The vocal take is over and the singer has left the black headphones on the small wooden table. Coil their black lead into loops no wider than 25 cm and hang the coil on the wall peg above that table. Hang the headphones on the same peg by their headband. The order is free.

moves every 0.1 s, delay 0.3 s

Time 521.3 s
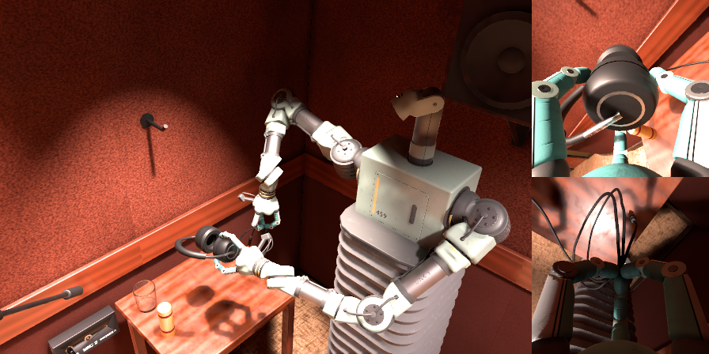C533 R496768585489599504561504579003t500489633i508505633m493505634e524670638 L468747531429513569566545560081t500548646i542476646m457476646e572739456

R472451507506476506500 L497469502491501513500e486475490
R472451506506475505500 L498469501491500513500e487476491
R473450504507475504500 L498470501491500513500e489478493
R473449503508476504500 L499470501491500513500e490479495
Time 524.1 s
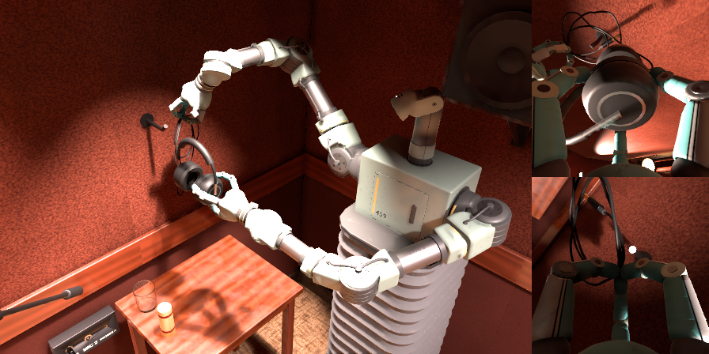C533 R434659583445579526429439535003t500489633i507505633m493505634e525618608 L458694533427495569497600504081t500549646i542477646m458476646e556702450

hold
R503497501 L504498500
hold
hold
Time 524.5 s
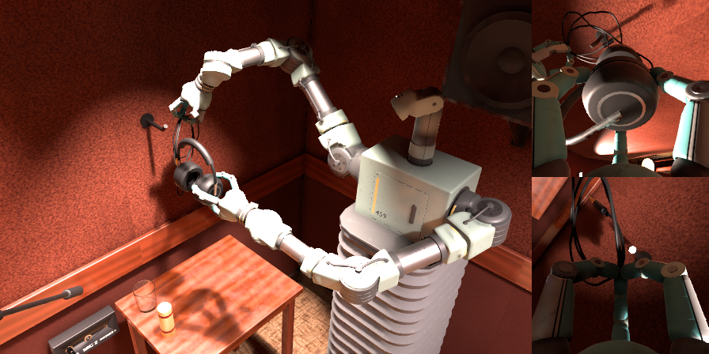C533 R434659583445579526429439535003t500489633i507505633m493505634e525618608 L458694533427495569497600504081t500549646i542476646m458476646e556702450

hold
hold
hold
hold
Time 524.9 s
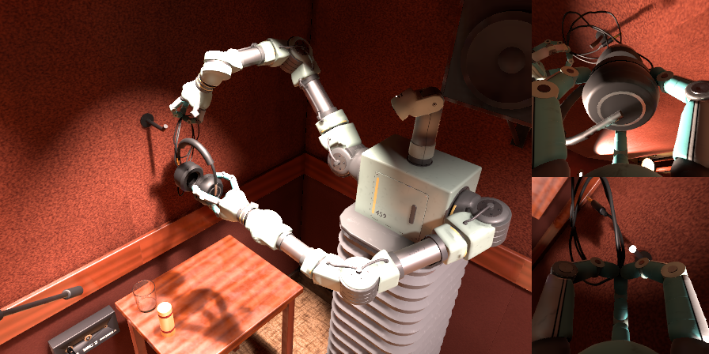C533 R435659583445579526429439535003t500489633i507505633m493505634e525618608 L458694533427495569497600504081t500549646i542476646m458476646e556702449

hold
hold
Ri490494492
hold
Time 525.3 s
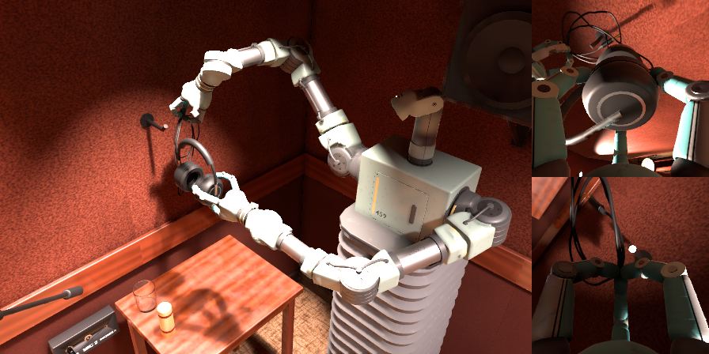C533 R435659583445579526429439535003t500489633i507505633m493505634e525618608 L458694533427495569497600504081t500549646i542476646m458476646e557702449

hold
hold
hold
hold
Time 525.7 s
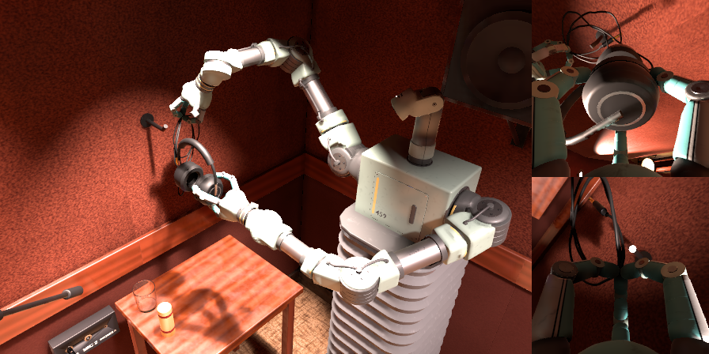C533 R435659583445579526429439535003t500489633i507505633m493505634e525618608 L458694533427495569497600504081t500549646i542476646m458476646e556702449

hold
hold
hold
R494499502500503500500
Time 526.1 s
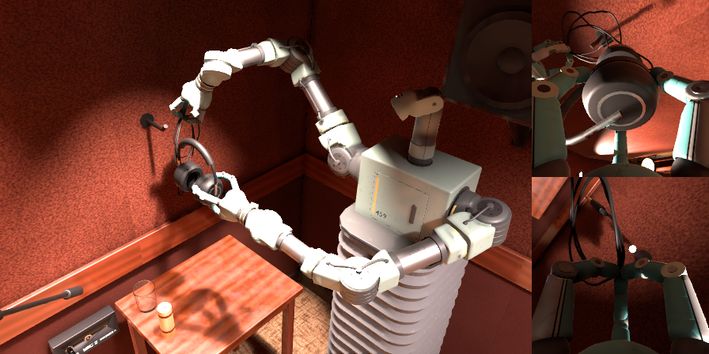C533 R435659583445579526429439535003t500489633i507505633m493505634e525618608 L458694533427495569497600504081t500549646i542476646m458476646e556702449

R485499504500505501500
R477500505500506501500
R474500506500506501500
R476500510499505501500
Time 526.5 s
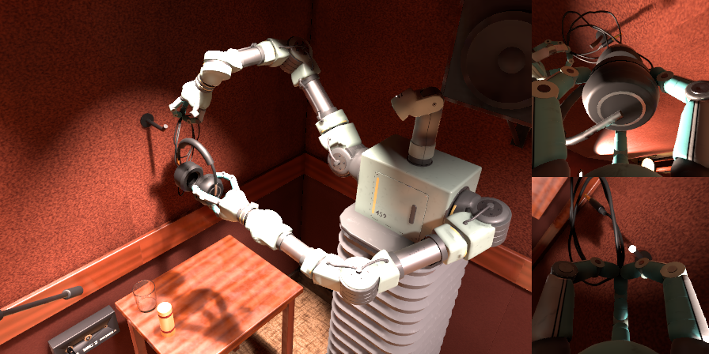C533 R433659584445579528430439537003t500489633i507505633m493505634e523618606 L458694533427495569497600504081t500549646i542476646m458476646e557702449

R479500514499504501500
R483499517
R484500519
R485501519
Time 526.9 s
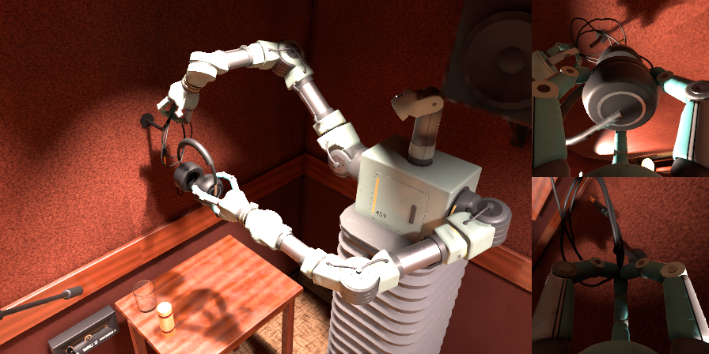C533 R423660586447579531433439542003t500489633i507505633m493505634e517619602 L458694533427495569497600504081t500549646i542476646m458476646e556702449

R486503519
R488505517
R489506516
R491508515
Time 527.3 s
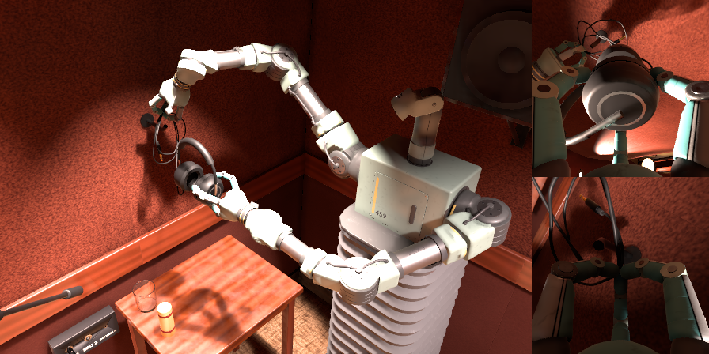C533 R417660593447579531434439543003t500489633i507505633m493505634e514622602 L458694533427495569497600504081t500549646i542476646m458476646e557702449

R493510515
R494510515e489515505
R495509513
R498505508
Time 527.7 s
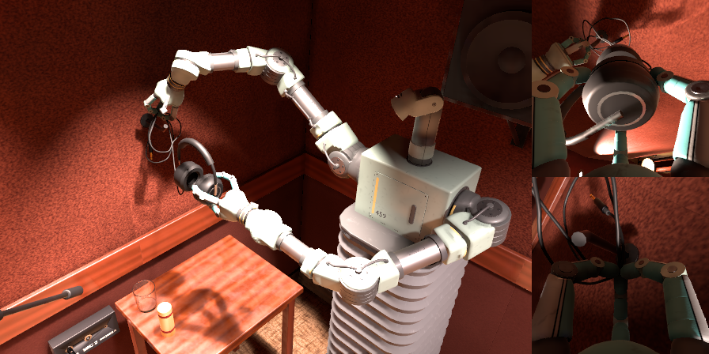C533 R411664599447579531434439543003t500489633i507505633m493505634e510626603 L458694533427495569497600504081t500549646i542476646m458476646e557702449

R500501504
hold
hold
hold
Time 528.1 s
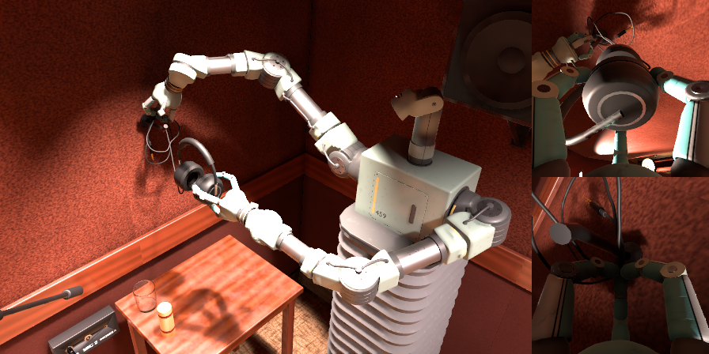C533 R409668604447579531434439543003t500489633i507505633m493505634e508629605 L458694534428494569496600504081t500549646i542476646m458476646e557702449

hold
hold
hold
hold
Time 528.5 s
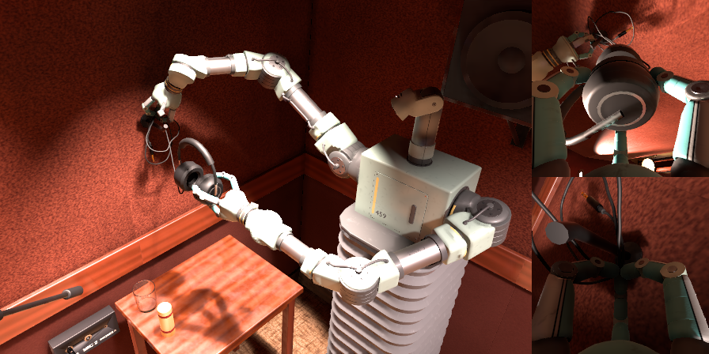C533 R409667604447579531434438543003t500489633i507505633m493505634e508629605 L458694533428494569496600504081t500549646i542476646m458476646e557702449

hold
hold
hold
hold
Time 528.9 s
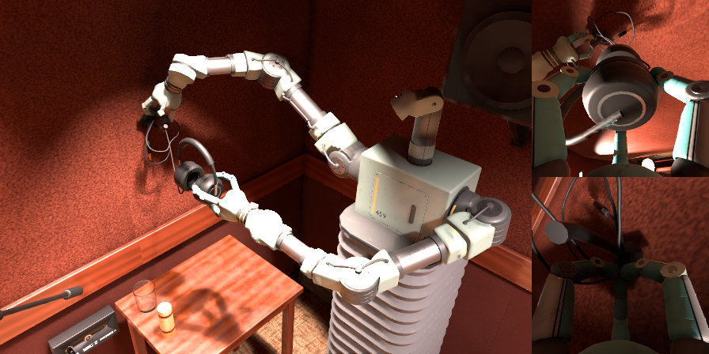C533 R409667604447579531434438543003t500489633i507505633m493505634e508629605 L458694533428494569496600504081t500549646i542476646m458476646e557702449

R503498500
hold
hold
hold
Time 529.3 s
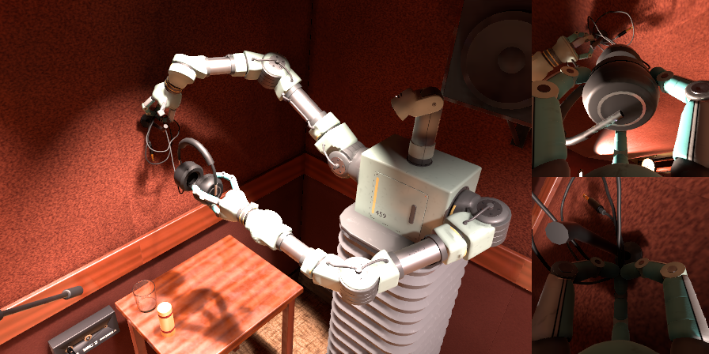C533 R409667604447579531434438543003t500489633i507505633m493505634e508629605 L458694533428494569496600504081t500549646i542476646m458476646e557702449

hold
hold
hold
hold
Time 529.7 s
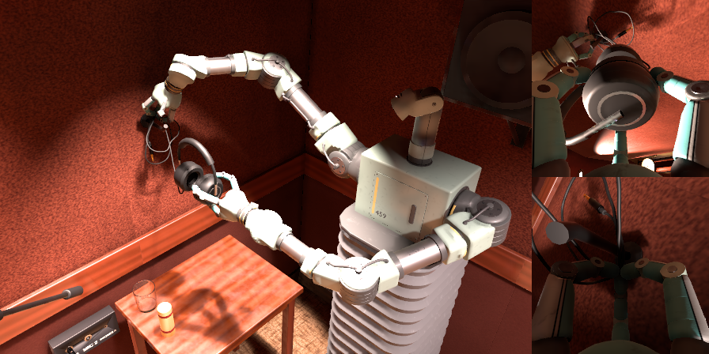C533 R409667604447579531434438543003t500489633i507505633m493505634e508629605 L458694533428494569496600504081t500549646i542476646m458476646e557702449

hold
hold
hold
hold
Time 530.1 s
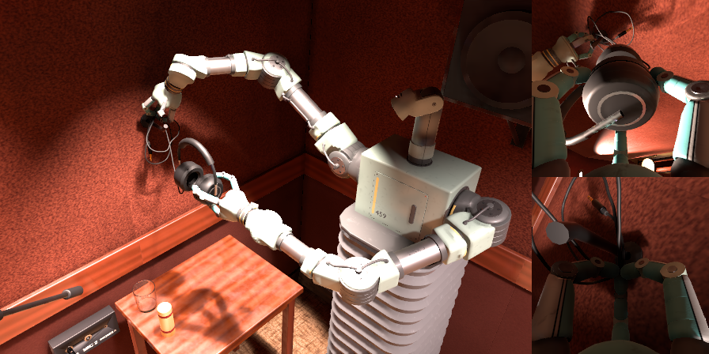C533 R409667604447579531434438543003t500489633i507505633m493505634e508629605 L458694533428494569496600504081t500549646i542476646m458476646e557702449

R504500500 L503491504
R505503500 L503485507500499501500
R506505501 L503480510
R506505501500499500500 L503479511500499500500e494487509
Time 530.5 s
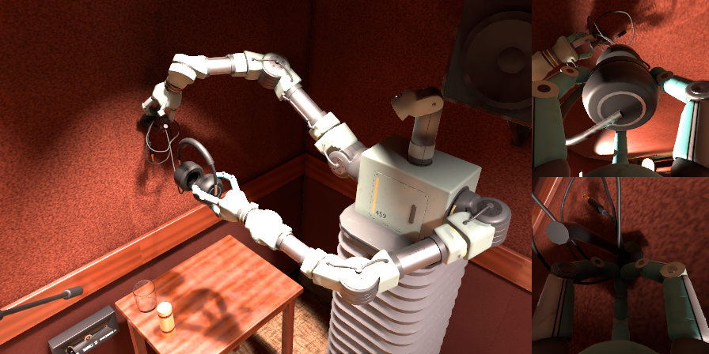C533 R409667604447579531434438543002t500489633i507505633m493505634e509629606 L458694533428494569497600504081t500549646i542476646m458476646e556702449

R506505501 L504479511
R506505500 L504481509
R505503500 L503488505
hold
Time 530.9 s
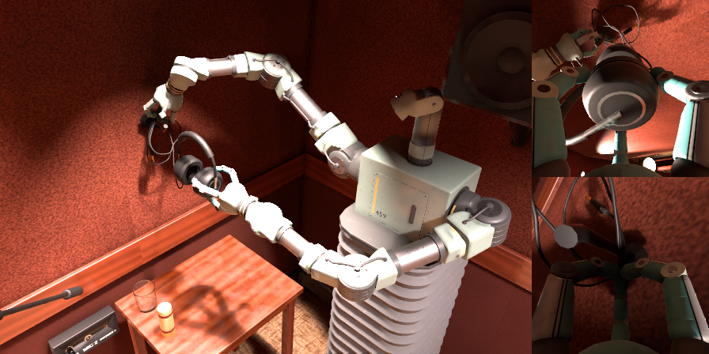C533 R410670604447579531434438543003t500489633i507505633m493505634e510630607 L458688537427495568496600504081t500549646i542476646m457476646e555699452

hold
hold
hold
hold
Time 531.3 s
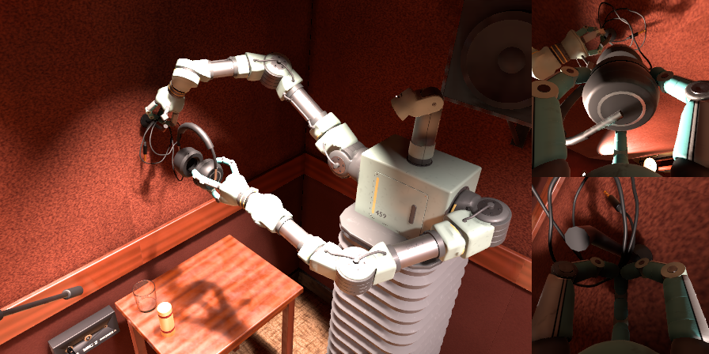C533 R411671604447579531434438542003t500489633i507505633m493505634e510630608 L458684538427495568497600504081t500549646i542476646m457476646e554698453

hold
L503498501
hold
hold
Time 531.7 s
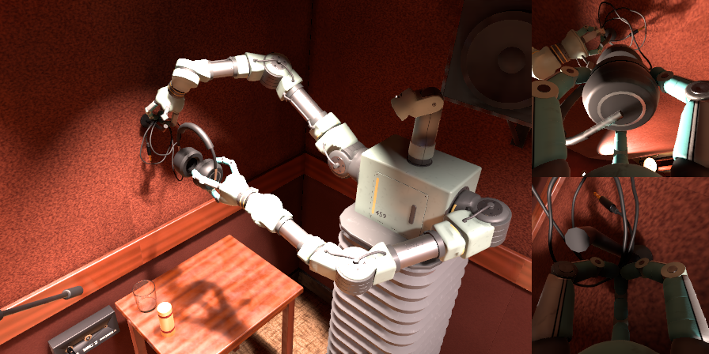C533 R411671604447579531434438543003t500489633i507505633m493505634e510631608 L458684538427495568497600504081t500549646i542476646m457476646e554698453

hold
hold
hold
hold
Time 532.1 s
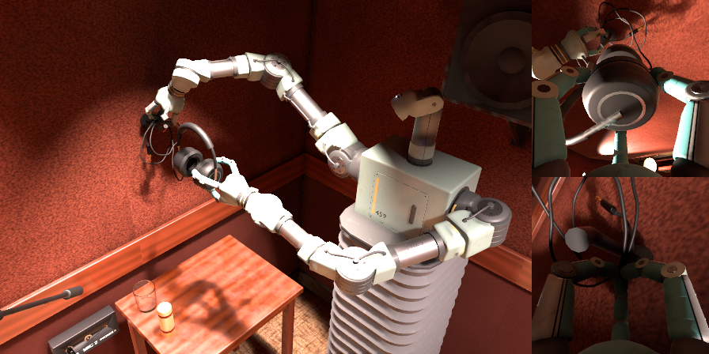C533 R411671604447579531434438543003t500489633i507505633m493505634e510631608 L458684539427495568497600504081t500549646i542476646m457476646e554698453

hold
hold
hold
hold
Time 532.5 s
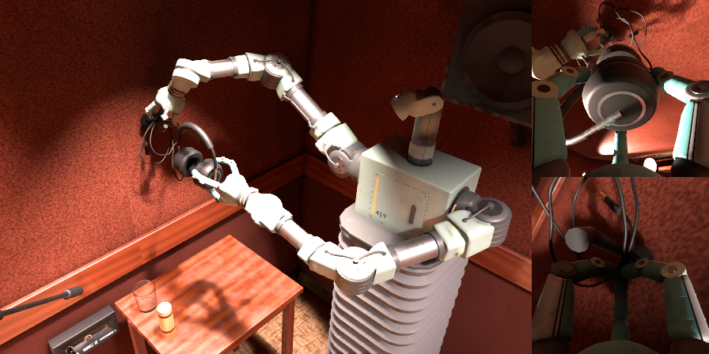C533 R411671604447579531434438543003t500489633i507505633m493505634e510631608 L458684539427495568497600504081t500549646i542476646m457476646e554698453

Rt500504496i495496494m507495493
Rt500493499i506502498m494502497
Rt500484500i516508500m484508499
Rt500482502i518509501m482510500
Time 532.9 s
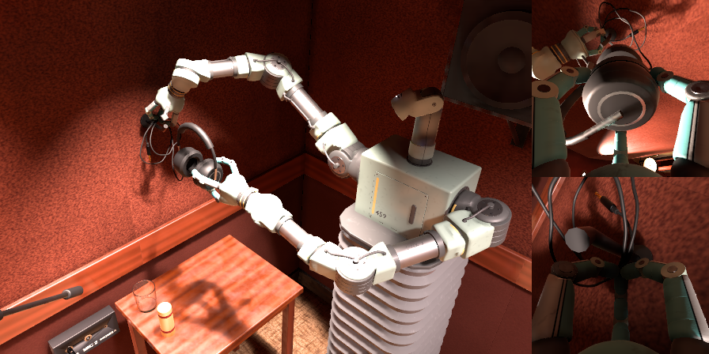C533 R411671604447579531434438543003t500489633i507505633m493505634e510631608 L458684539427495568497600504081t500549646i542476646m457476646e554698453

hold
Rt500495500
Ri502501500m498501500
Rt500501499
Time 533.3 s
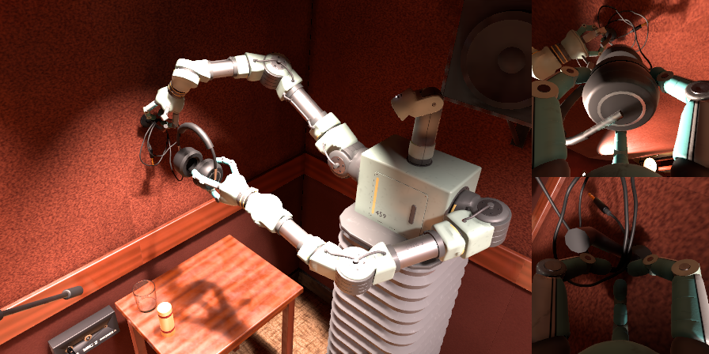C533 R411671604447579531434439542034t500473634i521512632m479512632e510631608 L458684539427495568497600504081t500549646i542476646m457476646e554698453

hold
hold
hold
hold
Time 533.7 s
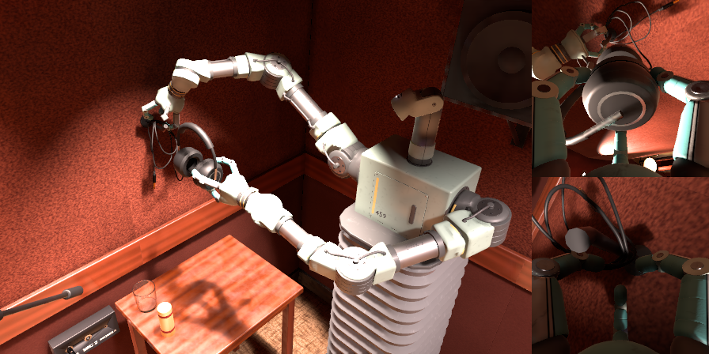C533 R411671604447579531434438542042t500471633i525514633m475514632e510631608 L458684539427495568497600504081t500549646i542476646m457476646e554698453

hold
hold
hold
hold
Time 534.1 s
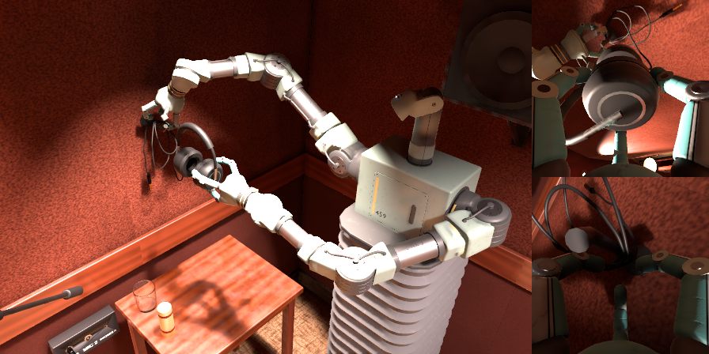C533 R411671604447579531434438542041t500472633i525514633m475514632e510631608 L458684539427495568497600504081t500549646i542476646m457476646e554698453

hold
hold
hold
hold
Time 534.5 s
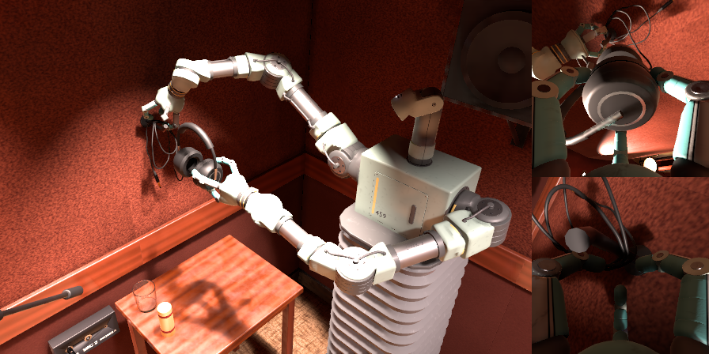C533 R411671604447579531434438542041t500472633i525514633m475514632e510631608 L458684539427495568497600504081t500549646i542476646m457476646e554698453

hold
hold
hold
hold
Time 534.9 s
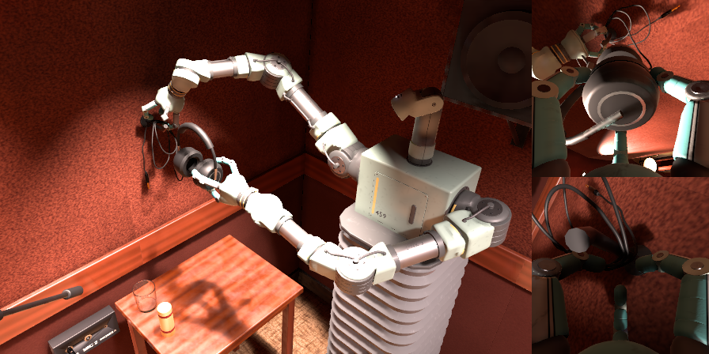C533 R411671604447579531434438542041t500472633i525514633m475514632e510631608 L458684539427495568497600504081t500549646i542476646m457476646e554698453

hold
hold
hold
hold
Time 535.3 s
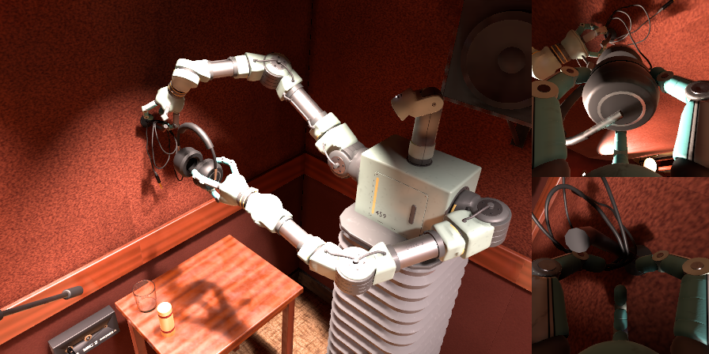C533 R411671604447579531434438542041t500472633i525514633m475514632e510631608 L458684539427495568497600504081t500549646i542476646m457476646e554698453

hold
hold
hold
hold
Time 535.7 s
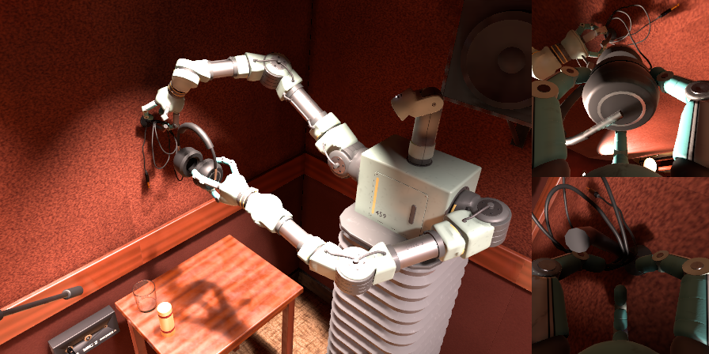C533 R411671604447579531434438542041t500472633i525514633m475514632e510631608 L458684539427495568497600504081t500549646i542476646m457476646e554698453

hold
hold
hold
hold
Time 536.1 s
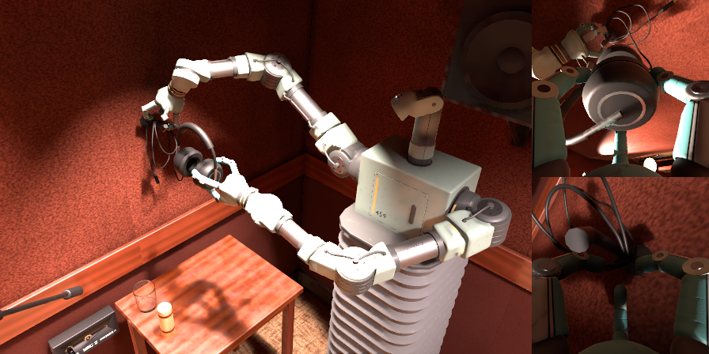C533 R411671604447579531434438542041t500472633i525514633m475514632e510631608 L458684539427495568497600504081t500549646i542476646m457476646e554698453

hold
hold
hold
hold
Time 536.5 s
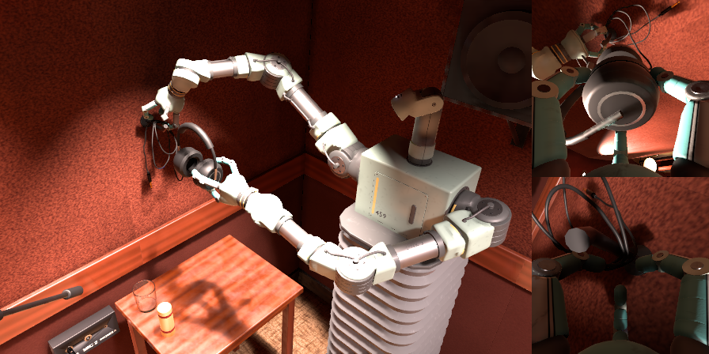C533 R411671604447579531434438542041t500472633i525514633m475514632e510631608 L458684539427495568497600504081t500549646i542476646m457476646e554698453

hold
hold
hold
hold
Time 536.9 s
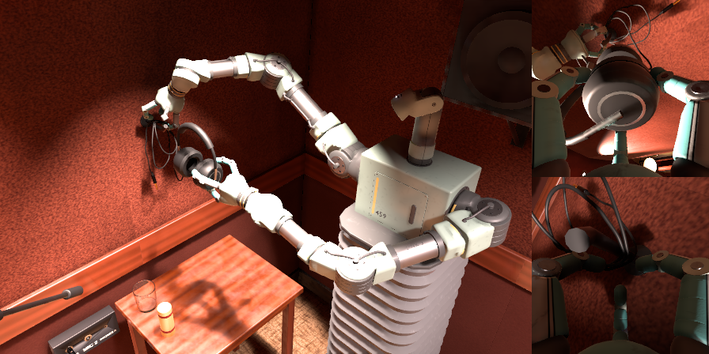C533 R411671604447579531434438542041t500472633i525514633m475514632e510631608 L458684539427495568497600504081t500549646i542476646m457476646e554698453

hold
hold
hold
hold
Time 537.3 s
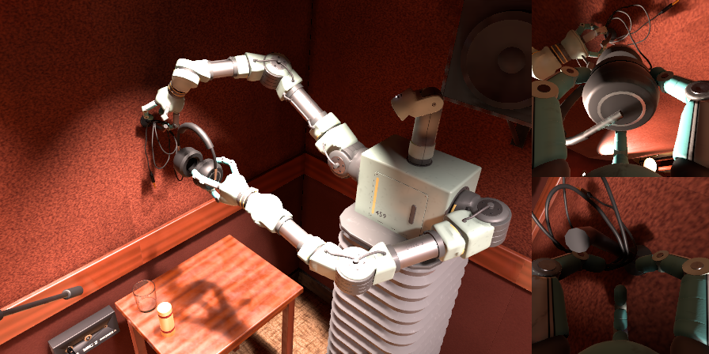C533 R411671604447579531434438542041t500472633i525514633m475514632e510631608 L458684539427495568497600504081t500549646i542476646m457476646e554698453

hold
hold
hold
hold
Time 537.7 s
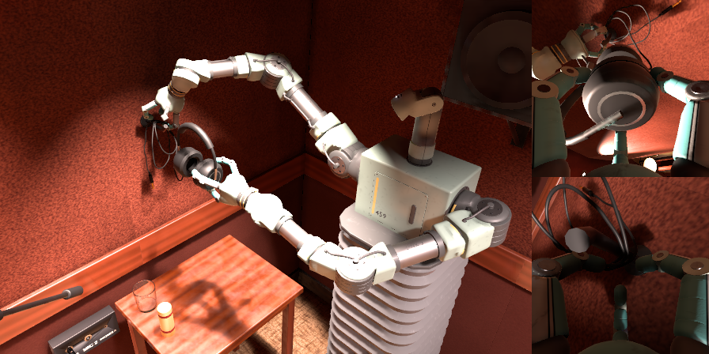C533 R411671604447579531434438542041t500472633i525514633m475514632e510631608 L458684539427495568497600504081t500549646i542476646m457476646e554698453

hold
hold
hold
hold
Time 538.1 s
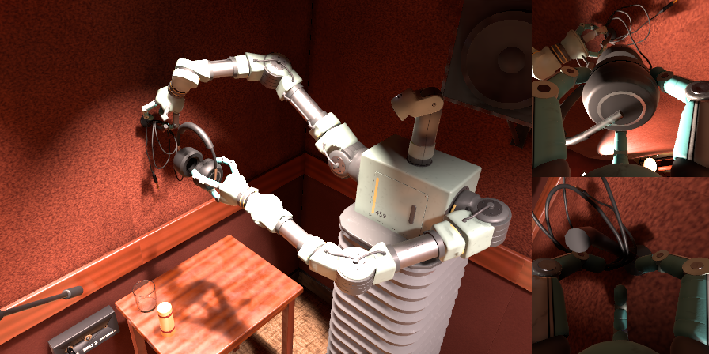C533 R411671604447579531434438542041t500472633i525514633m475514632e510631608 L458684539427495568497600504081t500549646i542476646m457476646e554698453

hold
hold
hold
hold
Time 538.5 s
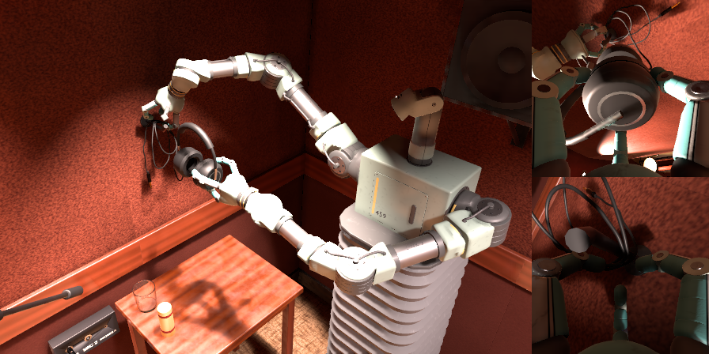C533 R411671604447579531434438542041t500472633i525514633m475514632e510631608 L458684539427495568497600504081t500549646i542476646m457476646e554698453

hold
hold
hold
hold
